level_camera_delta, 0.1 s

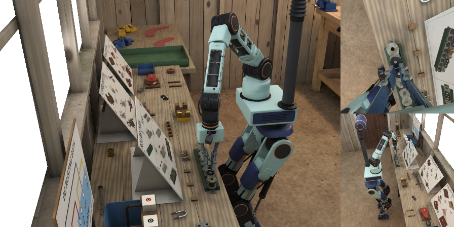R 125 932 1333, 0 100 -1, -99 0 -12, 13. Base. Camera 1007, -2 46 89, 100 3 0

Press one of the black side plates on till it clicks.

R500516500500500500500 B500500500
